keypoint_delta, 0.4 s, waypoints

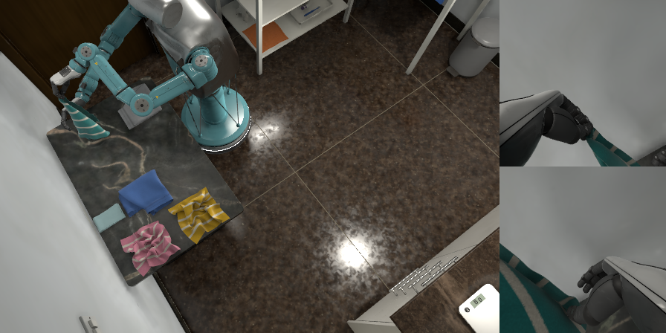R -867 1532 822, 30 14 -94, -95 0 -30, 38, tips 15 21 124, 21 73 126, 4 73 126. L -807 1288 832, -36 87 -35, 62 50 60, 0, tips 15 -47 123, 22 -51 126, 4 -43 124. Base. Camera 2409, -3 93 37, 100 3 0

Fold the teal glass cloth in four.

R507498495482500495511500505t500507500i500490500m500491499 L500500498499501502499500502t506469481i497524486m501509494 B500500500
